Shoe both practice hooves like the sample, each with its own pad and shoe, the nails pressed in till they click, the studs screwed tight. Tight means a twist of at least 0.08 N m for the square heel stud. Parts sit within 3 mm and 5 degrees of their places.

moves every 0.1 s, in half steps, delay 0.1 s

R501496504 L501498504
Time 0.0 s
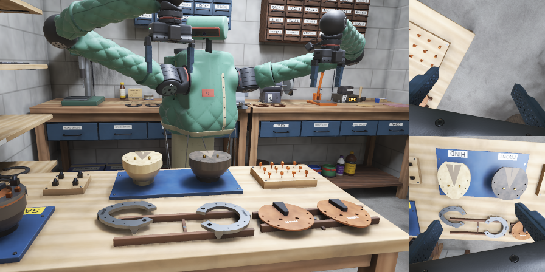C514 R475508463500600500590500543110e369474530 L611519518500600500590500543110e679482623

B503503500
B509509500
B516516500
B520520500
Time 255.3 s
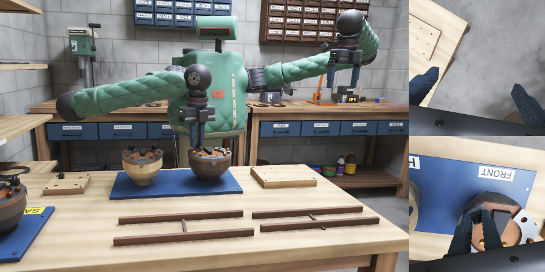C514 R495567478500600501592500539016e379541518 L624519513500600500590500543110e692483619

R501498504498598501500
R501498504500606500497
R501496502500610500500e510500493
R501496502500612500509
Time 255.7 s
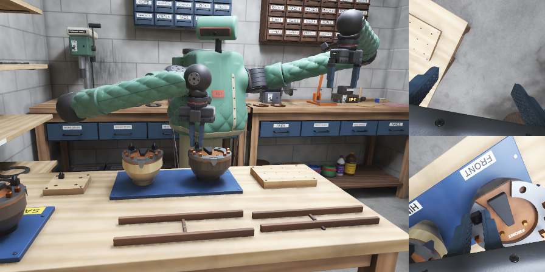C514 R495567478500600500593500464014e379542518 L624519513500600500590500543110e692483619

R501496502500610500500
R501498504500612500500
R501498504500610500500
R501498502500612500500
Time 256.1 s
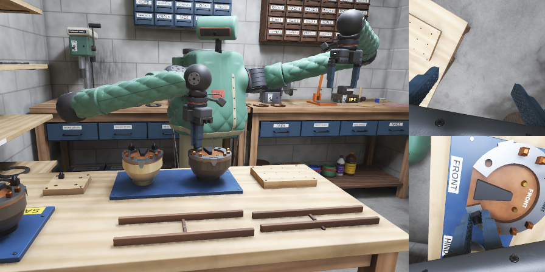C514 R495567478500600500546500411016e379542519 L624519513500600500590500543110e692483619

R501496502500610500500
R501496502500610500500
R501496502498610501500
R501496502499612502500e507504494
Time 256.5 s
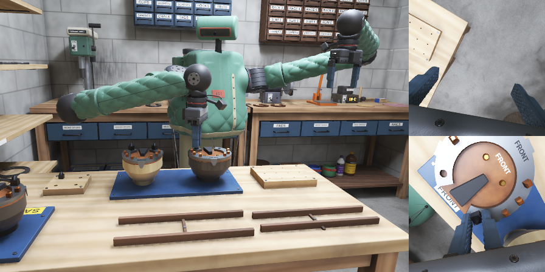C514 R495567478500600500457500410016e379543519 L624519513500600500590500543110e692483619

R501496504500612500500
R501498504500610500500
R501498502500612500500
R501496502500610500500
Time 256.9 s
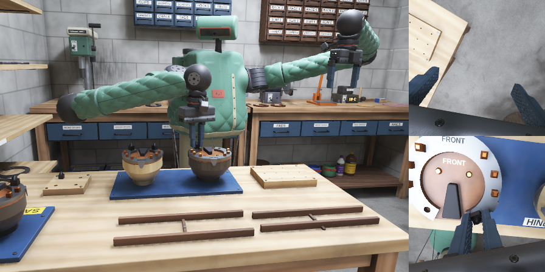C514 R495567478500600500404500472016e379543519 L624519513500600500590500543110e692483619

R501496502500610500500
R501498504500610500500e512502492
R501498504501608502500
R501496504500602500500
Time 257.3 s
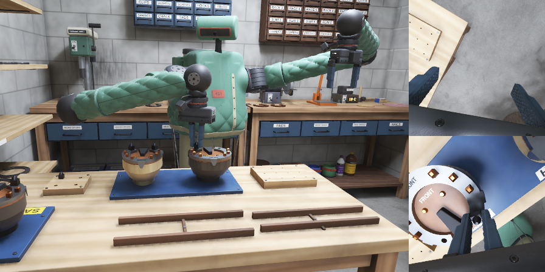C514 R495567478500600500414500551016e380543519 L624519513500600500590500543110e692483619

R501496502500588500500
R501496502500564500500
R501496502500530500500
hold
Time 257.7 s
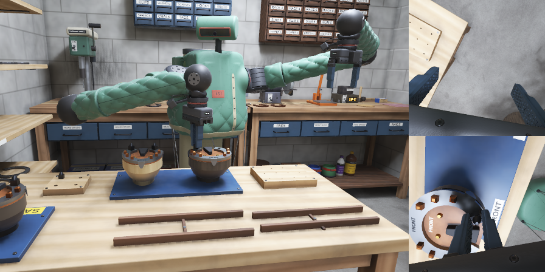C514 R495567478500600500447500585016e380544519 L624519513500600500590500543110e692483619

hold
R501498504500500500512
hold
hold
R501496502
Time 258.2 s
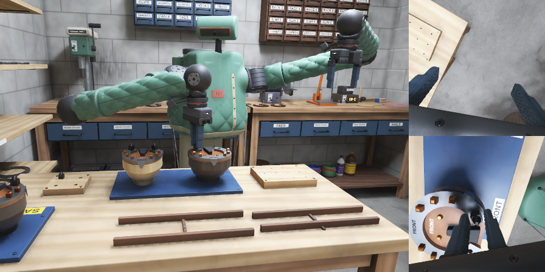C514 R495567478500600500447500585028e380544519 L624519513500600500590500543110e692483619

R501496502498498501500
R501496502498470501500
R501496504500434500500
R501496504500410500500
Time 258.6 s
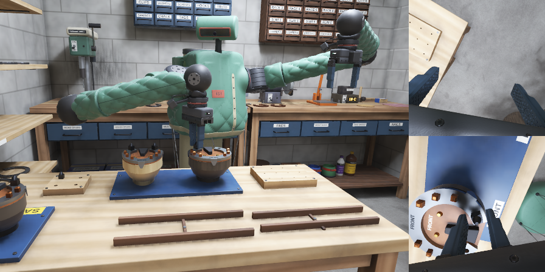C514 R495567478500600500429500570028e380544519 L624519513500600500590500543110e692483619

R501496502498398501500
R501496502498392501500
R501496504500392500500e509496493
R501498504500390500500
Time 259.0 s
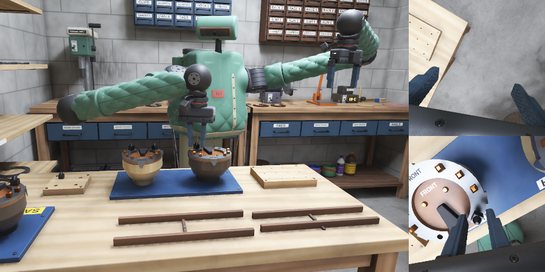C514 R495567478500600500400500499028e380543519 L624519513500600500590500543110e692483619

R501496502500392500500
R501496502500392500500
R501496502500394500500
R501496502500392500500
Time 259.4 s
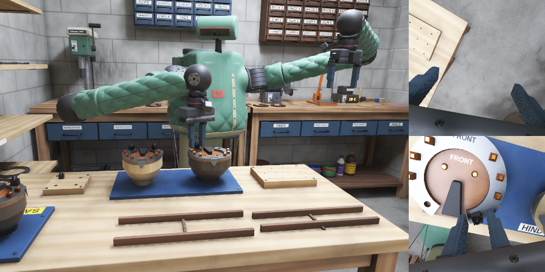C514 R495567478500600500431500427028e379543519 L624519513500600500590500543110e692483619

R501496504500390500500
R501496504499390498500
R501496502499392498500e503500497
R501496502500392500500
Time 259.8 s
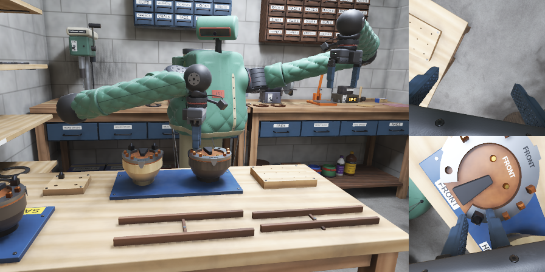C514 R495567478501600500506500400028e379542519 L624519513500600500590500543110e692483619

R501496504500390500500
R501498504500390500500
R501498502500392500500
R501496502500392500500
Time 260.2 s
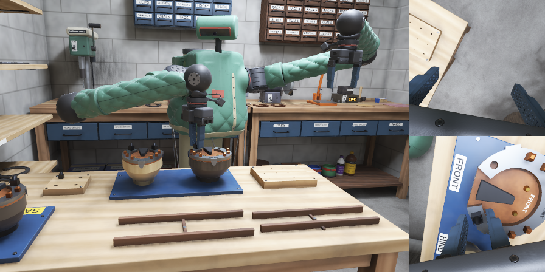C514 R495567478500600501577500436028e379542519 L624519513500600500590500543110e692482619

R501496502500390500500e505500494
R501496504499388498500
R501496504500390500500
R501496502500404500500
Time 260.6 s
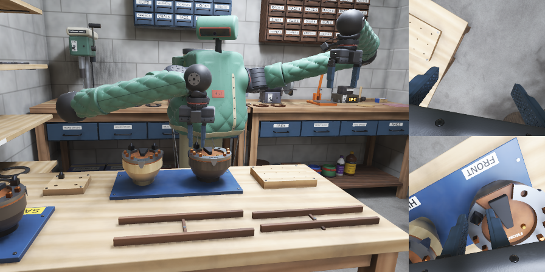C514 R495567478500600501599500513028e379542519 L624519513500600500590500543110e692483619

R501496502500426500500
R501498502500448500500
R501498504498470501488
R501496504498488501500
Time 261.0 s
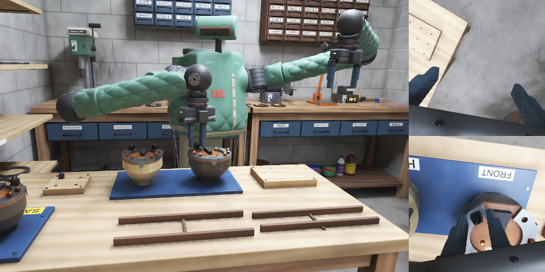C514 R495567478500600500586500551028e379542518 L624519513500600500590500543110e692483619

R501496502500496500500
R501496502
R501496502500502500500
R501496504500530500500
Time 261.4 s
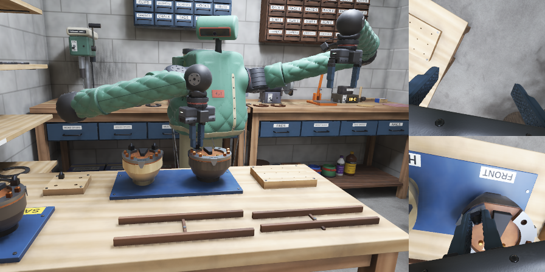C514 R495567478500600500585500553016e379542518 L624519513500600500590500543110e692483619

R501496504500566500500
R501498502500592500497e509500493
R501498502500606500509
R501496504498610501500
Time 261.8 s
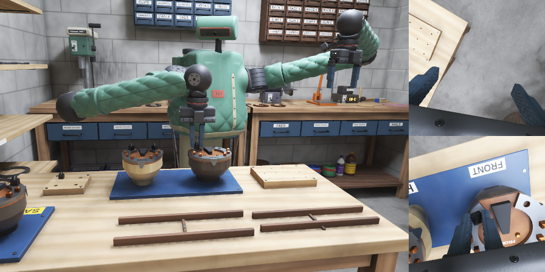C514 R495567478500600501600500493015e379541518 L624519513500600500590500543110e692483619

R501496504498608501500
R501496502500612500500
R501496502500612500500
R501498502500610500500
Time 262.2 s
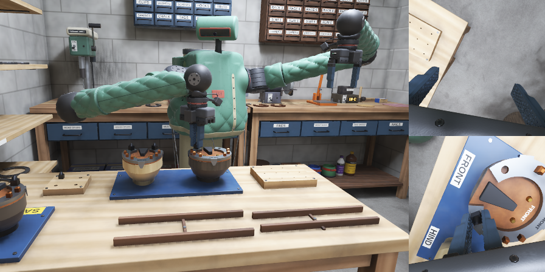C514 R495567478500600500563500423016e379542518 L624519513500600500590500543110e692483619

R501498502500610500500
R501498502500610500500e505504496
R501496502498610501500
R501496502498612501500
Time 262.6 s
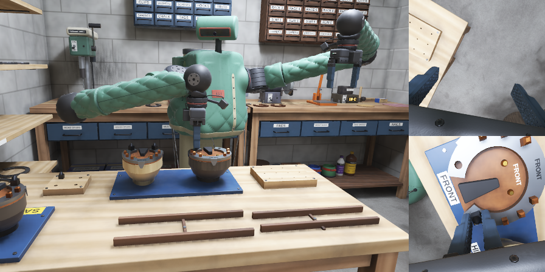C514 R495567478500600500496500400016e379542519 L624519513500600500590500543110e692483619

R501496504500608500500
R501496504500608500500
R501498502500610500500
R501498502500610500500
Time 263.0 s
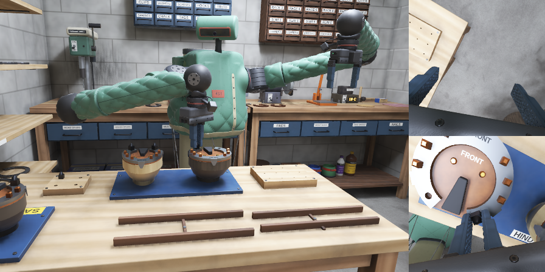C514 R495567478500600500418500443016e379543519 L624519513500600500590500543110e692483619

R501496502500610500500e509502493
R501496504500610500500
R501496504500610500500
R501496502501612502500
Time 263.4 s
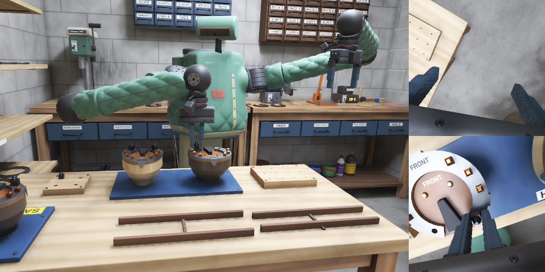C514 R495567478501600500402501522016e379543519 L624519513500600500590500543110e692483619

R501496502501610502500
R501498504500594500500
R501498504500578500500
R501498502500546500500
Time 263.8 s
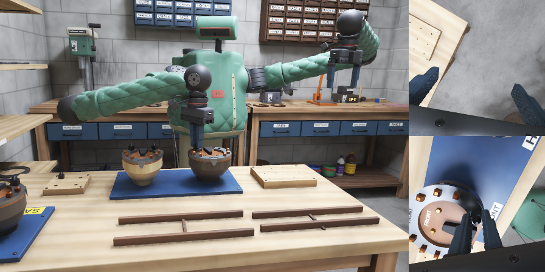C514 R495567478500600500440500580016e380544519 L624519513500600500590500543110e692483619

hold
hold
R501496504500500500512
hold
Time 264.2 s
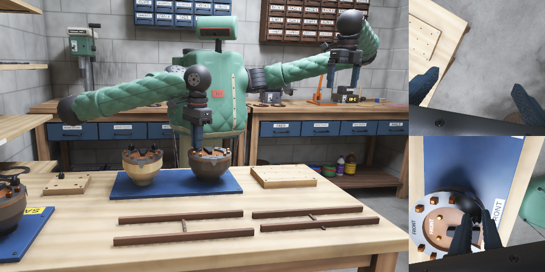C514 R495567478500600500447500585024e380545519 L624519513500600500590500543110e692483619

hold
R501496502
R501496502498498501500
R501496502498470501500
R501496504500434500500
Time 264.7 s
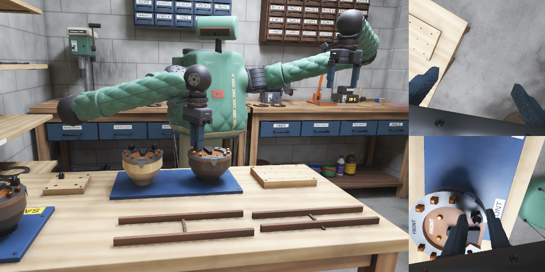C514 R495567478500600499440500580028e380545519 L624519513500600500590500543110e692483619

R501496504500410500500e509496493
R501498502500398500500
R501498502500392500500
R501496502498390501500
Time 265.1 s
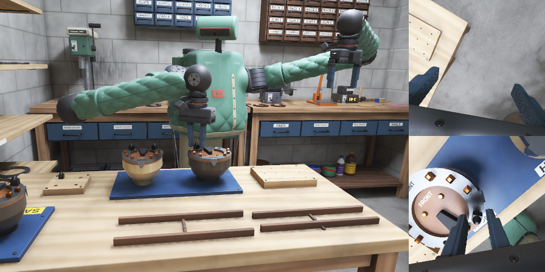C514 R495567478500600500404500529028e379543519 L624519513500600500590500543110e692483619

R501496504498392501500
R501496504500394500500
R501496502500392500500
R501496502500392500500
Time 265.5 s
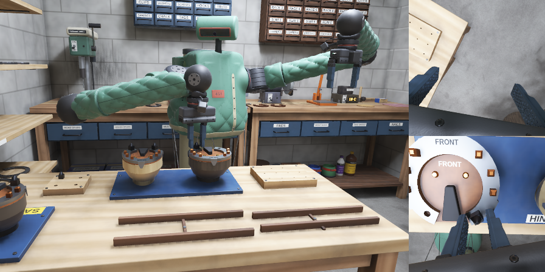C514 R495567478500600500418500442028e379543519 L624519513500600500590500543110e692483619

R501496504500390500500e509496493
R501496504500390500500
R501496502499392498500
R501498502500392500500
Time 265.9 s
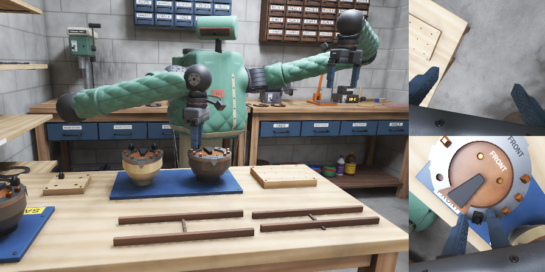C514 R495567478501600500486500401028e379542519 L624519513500600500590500543110e692483619

R501498502500392500500
R501496502500390500500
R501496502500392500500
R501496504500390500500
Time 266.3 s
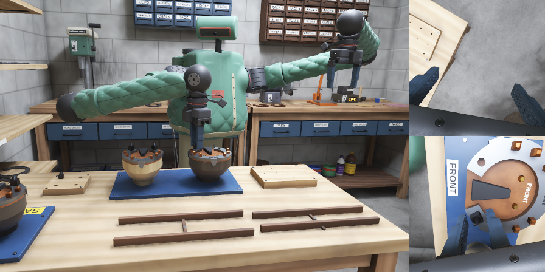C514 R495567478500600500554500416028e379542519 L624519513500600500590500543110e692483619

R501496504500392500500
R501496504500390500500e507498494
R501496502500390500500
R501496502500390500500
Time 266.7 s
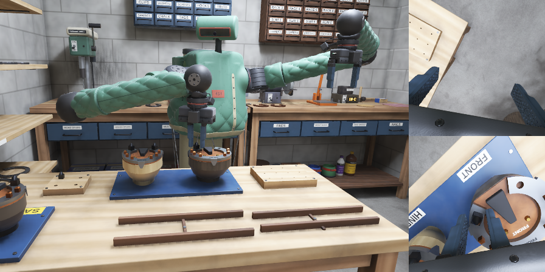C514 R495567478500600501600500493028e379541519 L624519513500600500590500543110e692482619

R501498502500406500500
R501498502500422500500
R501496504500450500500
R501496504500472500488
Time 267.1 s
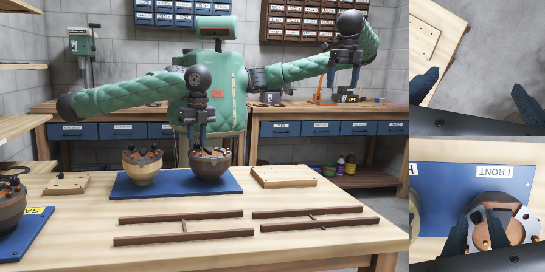C514 R495567478500600501588500548028e379542518 L624519513500600500590500543110e692483619

R501496504500486500500
hold
hold
R501496502498504501500
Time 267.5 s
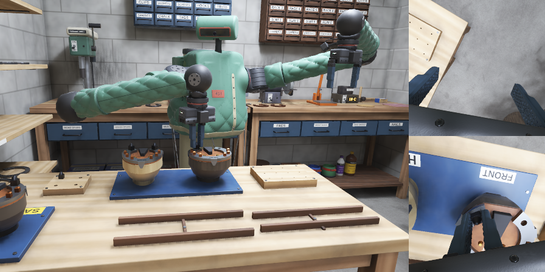C514 R495567478500600501585500553016e379542518 L624519513500600500590500543110e692483619

R501496502498530501500
R501496502500566500500
R501498504500592500500
R501498504500606500500e505504496
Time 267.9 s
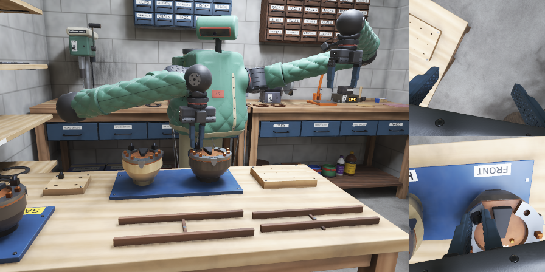C514 R495567478500600501599500513016e379542518 L624519513500600500590500543110e692483619

R501496502500608500497
R501496502500610500496
R501498502500612500509
R501498502498612501500
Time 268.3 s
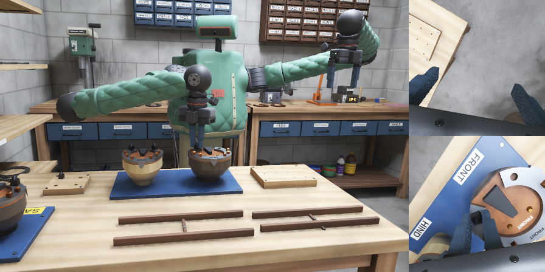C514 R495567478500600501577500436014e379542519 L624519513500600500590500543110e692482619

R501496502498610501500
R501496504500610500500e507502494
R501496504500610500500
R501496504500612500500
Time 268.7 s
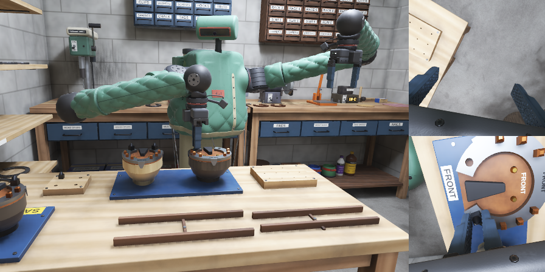C514 R495568478500600500504500400016e379542519 L624519513500600500590500543110e692483619

R501496502500610500500
R501496502500610500500
R501498502500598500500
R501498502500574500492
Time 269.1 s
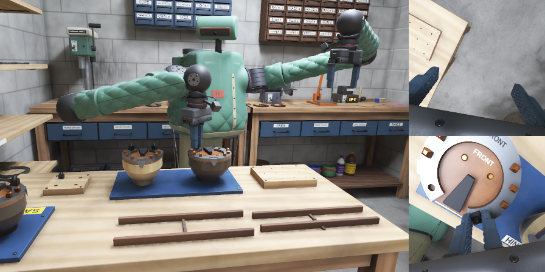C514 R495567478501600500438500422016e379543519 L624519513500600500590500543110e692483619

R501496502500546500492
R501496502498520501492
R501496504498502501493
R501496504500500500493
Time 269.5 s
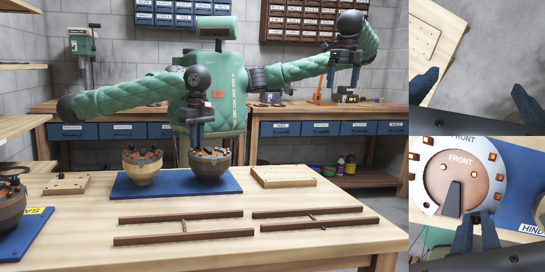C514 R495568478500600499419500442013e379543519 L624519513500600500590500543110e692483619

R501496504500516500493
R501496502500536500500
R501496502500546500500
R501496502500548500500e509500493
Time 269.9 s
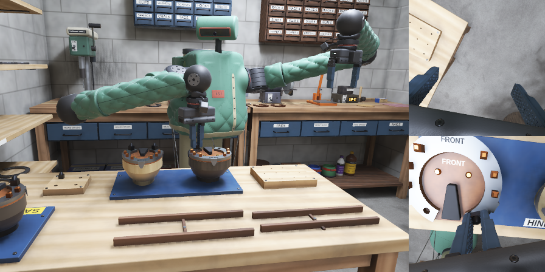C514 R495568478500600500408500462013e379544519 L624519513500600500590500543110e692483619

R501496504500548500500
R501496504500548500500
R501496504500532500500
R501496502500512500500
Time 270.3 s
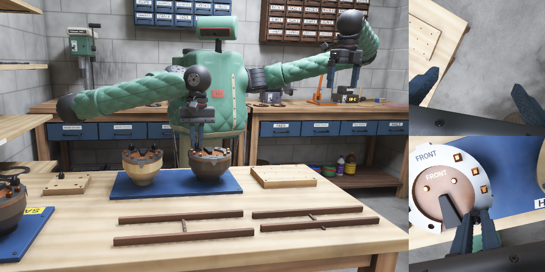C514 R495568478500600499400500492013e379543519 L624519513500600500590500543110e692483619

hold
hold
R501496504500522500500
R501496504500544500500
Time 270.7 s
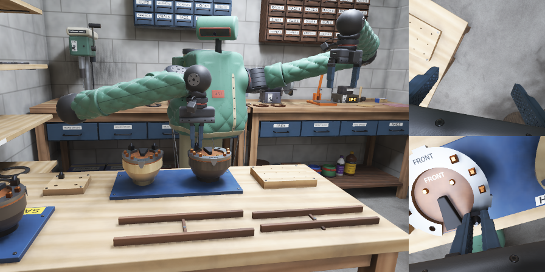C514 R495568478500600500400500500013e379543519 L624519513500600500590500543110e692483619

R501496502500552500500
R501496502500550500500
R501496502500530500500
R501496504500510500500
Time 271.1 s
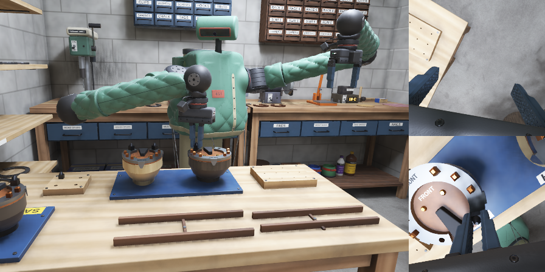C514 R495568478500600500405500531013e379544519 L624519513500600500590500543110e692483619

hold
hold
R501496502500500500517
hold
hold
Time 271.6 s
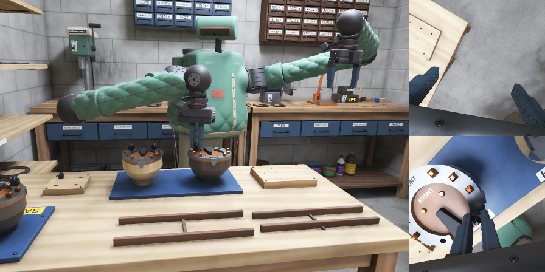C514 R495568478500600500405500532014e379544519 L624519513500600500590500543110e692483619

hold
R501492502
R499470502
R490448501
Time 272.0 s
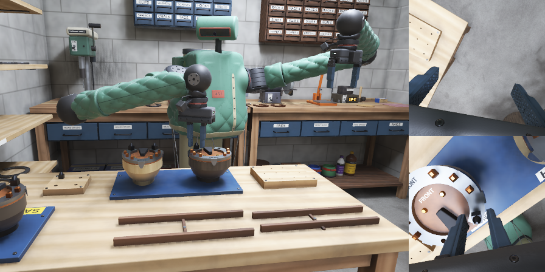C514 R495565478500600500405500532030e380543519 L624519513500600500590500543110e692483619

R455450496500494500500
R418468490500488500500
R395484489500486500500
R390494488500486500500
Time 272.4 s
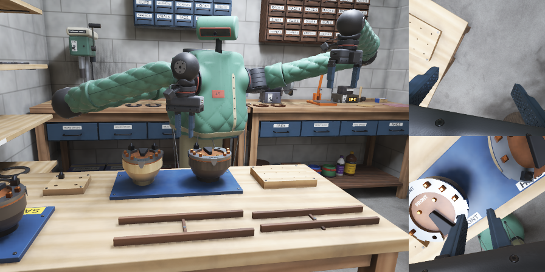C514 R479558476500600500403500525030e368537528 L624519513500600500590500543110e692483619

R392496485498486501500
R396496484499486502500
R396496484501486502500
R392498485500486500500
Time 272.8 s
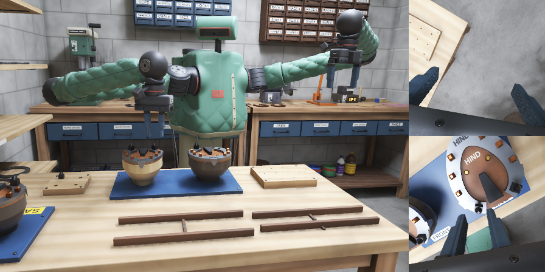C514 R456558472500600500401500515030e354528544 L624519513500600500590500543110e692483619

R392496487500486500500
R390498486500486500500
R396506486500486500500
R397518488498486501500
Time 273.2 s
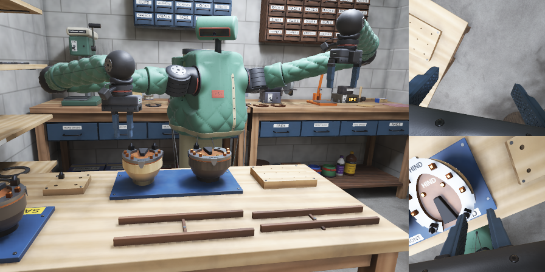C514 R432559469501600500400501504030e344517560 L624519514500600500590500543110e692483619

R401532487498486501500
R402542486498486501500e484478538
R407548489500486500500
R407548487500488500500
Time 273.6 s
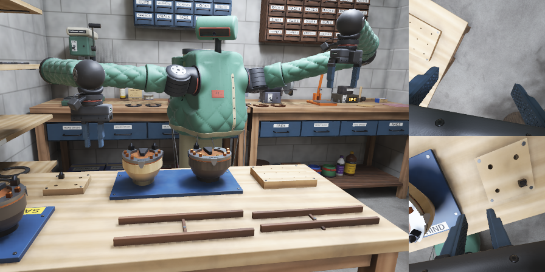C514 R411569466501600500400501493030e339510572 L624519513500600500590500543110e692483619

R409548489499490502500
R414548491499490502500
R434550494498490501500
R453554495500492500500
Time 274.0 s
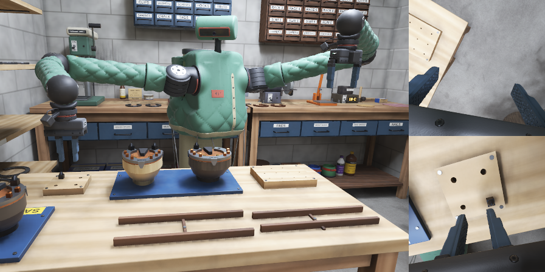C514 R393580464500600500401500485030e338505577 L624519513500600500590500543110e692483619

R479552498
R494546500
R501526502
R501506504
